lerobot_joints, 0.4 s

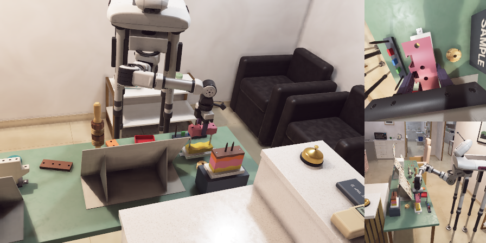R joints 21 108 -87 108 -72 87 -19, 629 265 143, 0 0 -100, 96 27 0, 50. Torso joints 562. Base. Camera 1952 -63 1061, -82 14 -55, 9 99 12
{"j1.pos": 21.3, "j2.pos": 107.7, "j3.pos": -87.3, "j4.pos": 107.6, "j5.pos": -72.3, "j6.pos": 87.3, "j7.pos": -19.3, "grip.pos": 45, "t1.pos": 561.8, "forward.pos": 0.0, "left.pos": 0.0, "turn_left.pos": 0.0}

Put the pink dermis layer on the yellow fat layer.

{"j1.pos": 21.4, "j2.pos": 107.3, "j3.pos": -87.9, "j4.pos": 108.1, "j5.pos": -73.0, "j6.pos": 86.7, "j7.pos": -18.8, "grip.pos": 35, "t1.pos": 561.9, "forward.pos": -0.1, "left.pos": 0.0, "turn_left.pos": 0.0}
